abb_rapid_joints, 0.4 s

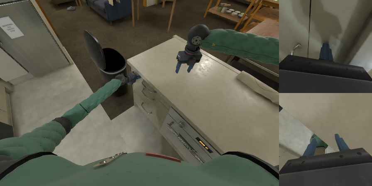R joints 79 60 -85 125 -98 89 -121, 622 -259 1101, 0 0 -100, 9 -100 0, 61. L joints 28 25 -48 84 68 -26 -124, 845 -1 804, 54 -73 -42, 25 -34 91, 0. Torso joints 827. Base. Head 0 55. Camera 129 -2 1577, 57 0 -82, 0 -100 0
T_ROB_R: MoveAbsJ [78.7,60.1,-84.8,124.7,-97.7,89.1,-120.8], vmax, fine, tool0;
T_ROB_R: g_MoveTo 61.1;
T_ROB_L: MoveAbsJ [28.0,25.1,-48.1,84.3,67.6,-25.9,-124.4], vmax, fine, tool0;
T_ROB_L: g_MoveTo 0.0;
Set_torso [826.6];
Set_base [0.0,0.0,0.0];
Set_head [-0.1,54.9];

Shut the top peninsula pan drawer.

T_ROB_R: MoveAbsJ [78.7,60.1,-84.8,124.8,-97.6,89.1,-120.8], vmax, fine, tool0;
T_ROB_R: g_MoveTo 64.0;
T_ROB_L: MoveAbsJ [27.1,26.7,-47.8,86.2,67.5,-25.9,-123.8], vmax, fine, tool0;
T_ROB_L: g_MoveTo 15.0;
Set_base [0.1,-0.1,0.0];
